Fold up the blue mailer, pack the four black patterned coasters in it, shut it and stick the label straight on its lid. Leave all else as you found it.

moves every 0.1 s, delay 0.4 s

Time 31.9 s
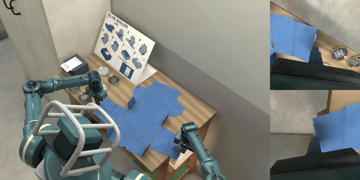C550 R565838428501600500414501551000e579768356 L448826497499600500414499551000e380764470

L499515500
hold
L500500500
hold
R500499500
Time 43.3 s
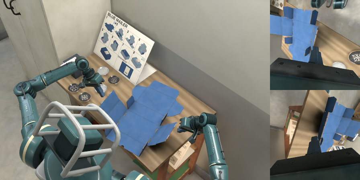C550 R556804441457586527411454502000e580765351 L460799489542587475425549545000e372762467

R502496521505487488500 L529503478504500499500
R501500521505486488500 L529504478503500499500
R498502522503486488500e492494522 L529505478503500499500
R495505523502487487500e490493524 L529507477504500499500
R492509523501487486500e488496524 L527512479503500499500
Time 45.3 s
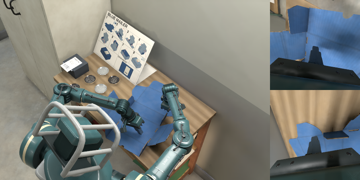C550 R550823486511598519450522416000e551764401 L510828451542590488425542552000e414771472

R496517497 L496517501500501500500
R495514495 L497518501
R495505493 L499512501
R496497492 L500506500
R496494492
R495490491e508492494
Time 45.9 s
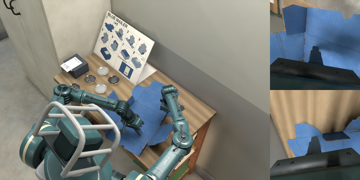C550 R548828485512598519449522417000e552766400 L509833451542590488426542552000e413774472

R492487488e509489493
R490486486 L500505500501500500500
R488486484
R487488483 L500505501
R486491482
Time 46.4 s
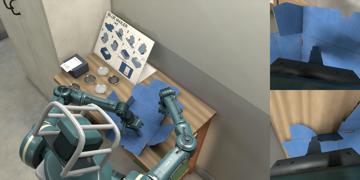C550 R546824481512597520449523417000e557763396 L509834451542590488426542552000e413775472

R485494481
R484497479
R484502478
R485506479498500501500
R486510480495500503500
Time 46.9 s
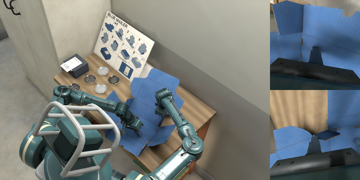C550 R540817472513597520449524417000e562760391 L509834451543590488426542552000e412775472

R487513481492500505500e502503498
R489514483491500506500e500502501
R491514486492500505500e500505500 L499503501
R494512490493500504500 L497491499
R496512493494499503500 L494477497e495485503
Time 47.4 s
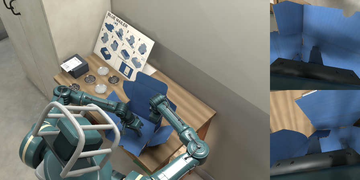C550 R533816462511598518449521417000e565760387 L509834451543590488426542553000e412775472

L492462492e492478504
L489457487500500501500e495475503
L488467478504499506500
L486481471508498512500
L485490465510497515500
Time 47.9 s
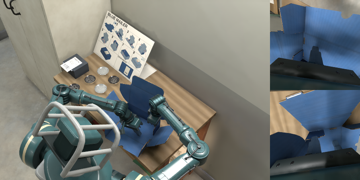C550 R530818457505599509448510415000e565760387 L507827450542590489426542552000e410769473

L485495462511497515500
L486500462511497515500
L489504466510498514500
L497516474506499509500e538495483
L505527481502499505500
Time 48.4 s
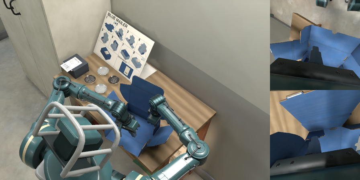C550 R530818457505599509448510415000e565760387 L499814435526597501418521554000e423756471

L507526489
R498512496497500502500 L506519495500500500500
L504510498
hold
hold
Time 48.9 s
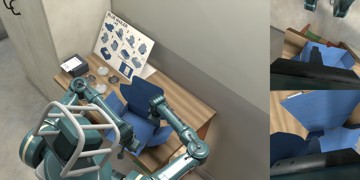C550 R530818457505599509448510415000e565760387 L497821420508599514415499552000e441756464

hold
hold
L511510494500501500500
L521518490500503500500
L517514495
L508504504
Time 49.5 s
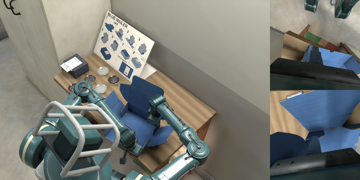C550 R530818457505599509448510415000e565760387 L498825419509599515415500552000e442757463

L505497507502500498500
L505493507504500497500
L506488508508500495500
L508484512512500492500
L510483517514500490500
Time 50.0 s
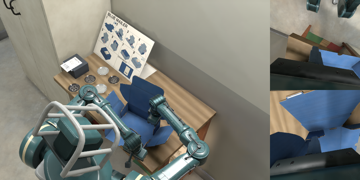C550 R530818457505599509448510415000e565760387 L505830417509598515416500554000e447760460

L511485520515499490500
L512489522516499490500e505484494
L512492522515499491500e505486494
L512494522515499491500
L511495522515500490500
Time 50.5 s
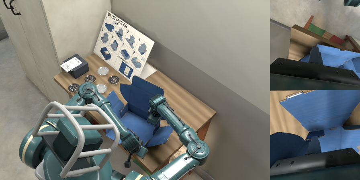C550 R530818457505599509448510415000e565760387 L508823421520593530417500555000e448754459

L511497521514500491500
R497511495496500502514 L511500522514499492500
R495511490494501503500 L510504520512499493500
R493510485492502505528 L508507517510499494500
R494509487491502506500 L506509514506500497500
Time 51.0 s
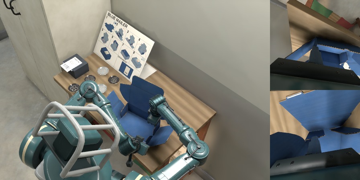C550 R530818457505599509448510415000e565760387 L513817430536576554417500555000e451748456

R495508489490501506518 L504511509502500499500e502502499
R494507489490500505500 L502511505
R496507490492500504516 L500510502499500502500
R495508489
R496508491
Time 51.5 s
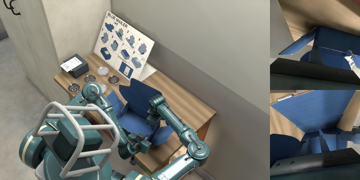C550 R528818453500600501445501416035e565761387 L519815439545557569416500555000e454747454

R496508493
R497509494
R498511495499500500500
R497513495502500498500
R497514495501500498500
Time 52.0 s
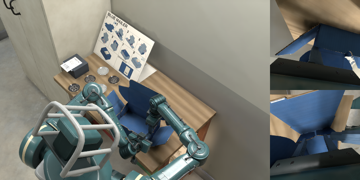C550 R526818450497600496445495416058e565761387 L519815441545555570416500554000e454747453

R497514496499500500500 L497508498
L488502495
R497514496 L478495492497500502540
L472490496492501504540
L469490502487502506540e463486524
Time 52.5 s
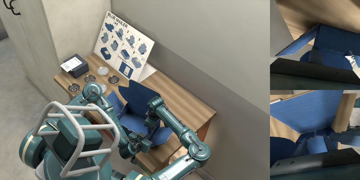C550 R525818450501600501445502416055e566761386 L519815440545555570416500554000e454747453

L468493509484503506540e452486526
L467496512483503507540
L467496514482503507533
L468496514483503507500
L467497514483503507500e440497512
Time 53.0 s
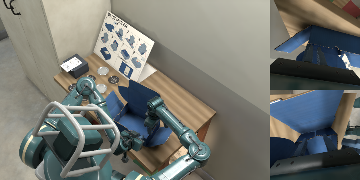C550 R525818450500600501445501416055e566761386 L505811439543568560417503556023e439742462

L467497514483503506500
L466497516483503505500
L464498519482503504500
L462500524482502501500
L460502528482502500500
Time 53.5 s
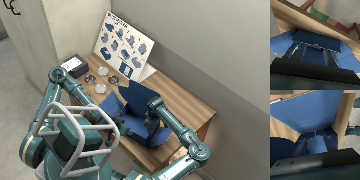C550 R525818450500600501445501416055e566761386 L487809446536588531420512559060e405740471

L458503529482502499500
L459503530482502499500
L461503532485502497500e462513480
L462502533488502495500e470509481
L464502535490502494500
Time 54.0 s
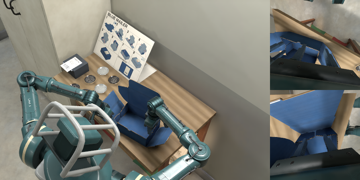C550 R525818450500600501445501416055e566761386 L466808458535594497422530555060e369750465

L469503538491501493500
L484504543493500494500
L501504546496500496500
L515504543
L521504537
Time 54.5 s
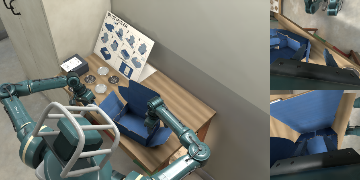C550 R525818450500600501445501416055e566761386 L444809476543586473428551547060e354757456

L520503528
L514503518e520497510
L508502509
hold
L501501501500500500500
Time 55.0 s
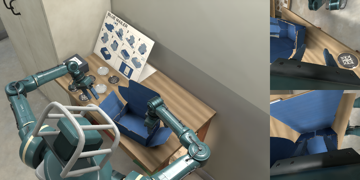C550 R525818450500600501445501416055e566761386 L447811498548582468431558544060e368758465

hold
hold
hold
hold
hold
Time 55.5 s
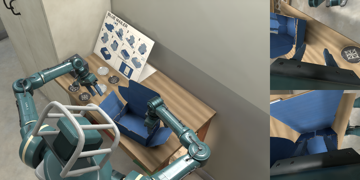C550 R525818450500600501445501416055e566761386 L450811501548582468431557544060e371757467

L501501501
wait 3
L512506493
L525509485
L533497480
L536483477
L538481475e516487505
L540488474
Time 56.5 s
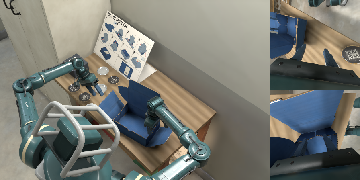C550 R525818450500600501445501417055e566761386 L453813499548582468431557544060e373758468

L540498475
L537508477500501500496
L530518480499501499500
L522524485500500500504e517507504
R499511497 L513521492504500506500e519496503
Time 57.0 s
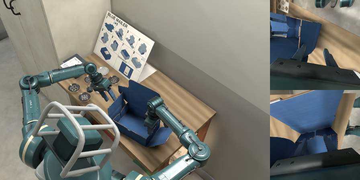C550 R525818450500600501445501417055e566761386 L472807487548582469431557544060e380754470

R499508497 L508515496508500512500e523486502
R499506497 L505511497510500515500e526483501
R499504498 L503510498511500515496e527484500
L502512500514500509500e516483498
L501513501517499503491e507487498
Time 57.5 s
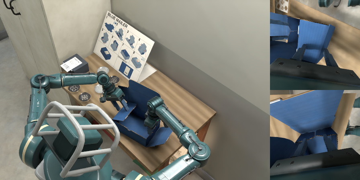C550 R525818450500600501445501417055e566761386 L486816478543586472428551547060e394753473

R499505499 L500515502519499500500e504489498
L500516503519499500492e506489498
L499514505518498500500e508490498
L500515505518497499490e512493498
L499515506518496499493e514496498
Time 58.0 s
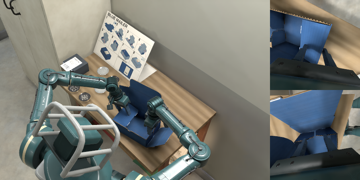C550 R525818449500600500445500416056e566761386 L487821478527596497420524555051e402745472

R500505500 L501515505516496499500
L501517505512497499500
L500518503507498499500e505518504
L499516502504499499500e501519504
L499513502e499515503
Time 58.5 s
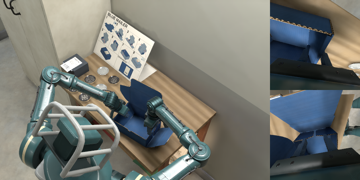C550 R525818449500600500445500416056e566761386 L487827480527592529418506557037e407741471

L498514502e499512502
L498511502
L499502502
L499492502501499499463
L498490503
